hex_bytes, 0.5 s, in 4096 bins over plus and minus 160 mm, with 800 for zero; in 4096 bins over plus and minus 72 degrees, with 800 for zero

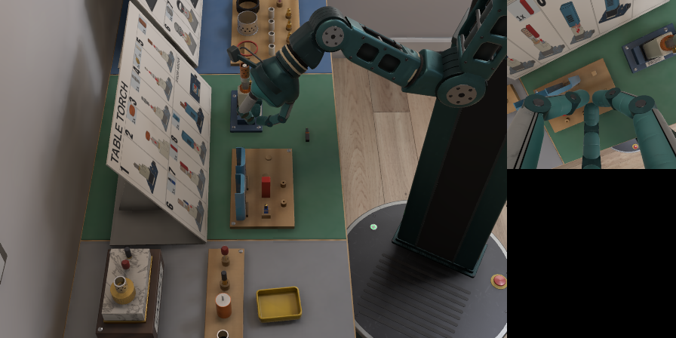R -9 1043 915, -32 94 8, 79 21 58, 5, tips 0 -12 151, 9 5 150, -9 5 150. Base. Camera 1209, -1 80 60, 100 1 0

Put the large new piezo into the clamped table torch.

2DB61794563172F85CFFF80080380D7FC80A807807808807800800800
